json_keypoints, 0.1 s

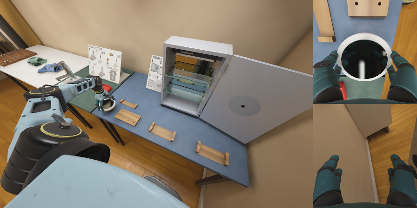R -76 -238 616, -89 -22 -40, -1 89 -46, 112, tips 19 -66 131, 19 66 131, -19 66 131, -19 -66 131. L 383 637 863, 0 0 -100, -100 -8 0, 111, tips 19 62 130, 19 -65 130, -19 -64 130, -19 63 131. Base. Camera 119 42 1479, 56 32 -76, 50 -87 0
{"right": {"points": [31.0, -211.6, 664.6, -74.9, -296.4, 646.9, -76.4, -179.6, 586.0], "thumb": [18.6, -65.9, 131.2], "index": [18.6, 65.7, 131.2], "middle": [-18.6, 65.7, 131.2], "ring": [-18.6, -65.7, 131.2]}, "left": {"points": [383.3, 637.6, 982.8, 318.3, 631.8, 862.8, 448.6, 642.6, 862.9], "thumb": [19.1, 62.2, 130.5], "index": [18.6, -64.7, 130.4], "middle": [-18.6, -64.4, 130.3], "ring": [-18.6, 62.6, 131.1]}, "base": [0.0, 0.0, 0.000]}

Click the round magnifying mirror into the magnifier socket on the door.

{"right": {"points": [30.7, -212.1, 664.5, -75.2, -296.9, 646.6, -76.6, -180.1, 585.8]}, "left": {"points": [394.9, 604.1, 1005.1, 338.5, 600.8, 884.3, 453.9, 610.4, 885.8], "thumb": [18.1, 13.3, 130.5], "index": [18.6, 9.8, 120.9], "middle": [-18.6, 10.1, 119.8], "ring": [-18.6, -9.4, 121.0]}}
